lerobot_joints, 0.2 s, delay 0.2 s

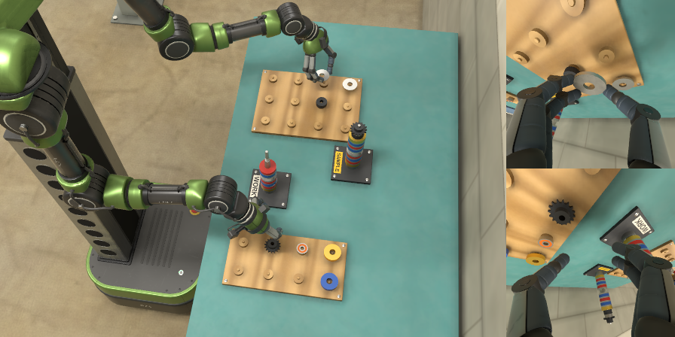R joints -3 -7 106 -11 -58 -118, 524 -162 106, 26 41 -88, -70 70 12, 62, tips 0 -40 145, 12 39 147, -12 39 146. L joints 23 13 78 6 -49 -144, 617 372 78, 29 -38 -88, 64 76 -12, 34, tips 0 26 144, 12 -30 147, -12 -21 145. Torso joints 764. Base. Camera 672 -815 1604, -13 47 -87, 99 16 -6
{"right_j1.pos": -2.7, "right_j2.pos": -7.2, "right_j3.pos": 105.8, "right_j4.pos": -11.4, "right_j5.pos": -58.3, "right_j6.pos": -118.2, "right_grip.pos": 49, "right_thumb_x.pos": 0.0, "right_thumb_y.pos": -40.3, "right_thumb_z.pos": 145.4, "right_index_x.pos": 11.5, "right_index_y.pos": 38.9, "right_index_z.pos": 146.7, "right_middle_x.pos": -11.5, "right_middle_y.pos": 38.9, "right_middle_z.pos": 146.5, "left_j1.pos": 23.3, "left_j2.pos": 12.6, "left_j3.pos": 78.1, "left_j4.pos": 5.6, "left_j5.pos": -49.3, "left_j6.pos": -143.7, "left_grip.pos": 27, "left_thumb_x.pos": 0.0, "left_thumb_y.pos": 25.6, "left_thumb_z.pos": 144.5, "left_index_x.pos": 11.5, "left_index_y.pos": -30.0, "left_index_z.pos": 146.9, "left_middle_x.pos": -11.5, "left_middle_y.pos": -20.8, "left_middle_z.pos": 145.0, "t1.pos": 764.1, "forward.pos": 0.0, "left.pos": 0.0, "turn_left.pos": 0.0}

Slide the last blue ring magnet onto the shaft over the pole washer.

{"right_j1.pos": 6.7, "right_j2.pos": 6.2, "right_j3.pos": 87.0, "right_j4.pos": -4.3, "right_j5.pos": -51.3, "right_j6.pos": -128.7, "right_grip.pos": 50, "right_thumb_x.pos": 0.0, "right_thumb_y.pos": -40.5, "right_thumb_z.pos": 145.3, "right_index_x.pos": 11.5, "right_index_y.pos": 39.5, "right_index_z.pos": 146.9, "right_middle_x.pos": -11.5, "right_middle_y.pos": 38.9, "right_middle_z.pos": 146.4, "left_j1.pos": 15.0, "left_j2.pos": 5.6, "left_j3.pos": 99.4, "left_j4.pos": -0.4, "left_j5.pos": -63.2, "left_j6.pos": -134.9, "left_grip.pos": 14, "left_thumb_x.pos": 0.0, "left_thumb_y.pos": 5.4, "left_thumb_z.pos": 137.5, "left_index_x.pos": 11.5, "left_index_y.pos": -6.0, "left_index_z.pos": 139.0, "left_middle_x.pos": -11.5, "left_middle_y.pos": -8.8, "left_middle_z.pos": 141.1, "t1.pos": 764.2, "forward.pos": 0.1, "left.pos": 0.1, "turn_left.pos": 0.0}
